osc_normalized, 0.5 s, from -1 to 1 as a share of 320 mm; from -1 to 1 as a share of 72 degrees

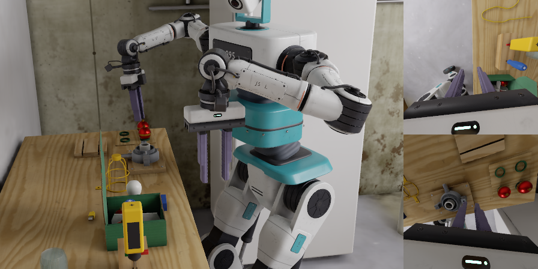R 244 -460 147, -7 11 -99, -71 -70 -3, 24. L 420 340 248, 0 0 -100, 97 -26 0, 40. Base. Camera 1025 1291 744, -49 -81 -33, -86 52 -1

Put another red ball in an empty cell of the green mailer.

[-0.187, -0.319, -0.069, 0.034, 0.051, -0.078, 0.63, 0.000, 0.000, 0.000, 0.000, 0.000, 0.000, 0.37, 0.000, 0.000, 0.000]
